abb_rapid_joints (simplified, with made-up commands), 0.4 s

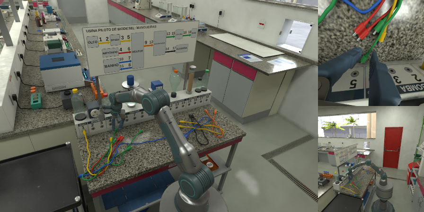R joints -23 40 78 6 55 29, 643 282 64, 8 12 -99, 16 98 13, 25. Torso joints 97. Base. Camera -452 389 962, 78 -30 -55, -33 -94 4
MoveAbsJ [-23.1,40.4,78.1,5.6,54.5,29.4], v10, fine, tool0;
g_MoveTo 24.8;
Set_torso [96.7];
Set_base [0.0,0.0,0.0];

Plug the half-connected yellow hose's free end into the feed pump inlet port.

MoveAbsJ [-24.7,41.8,80.2,4.2,50.2,41.7], v80, fine, tool0;
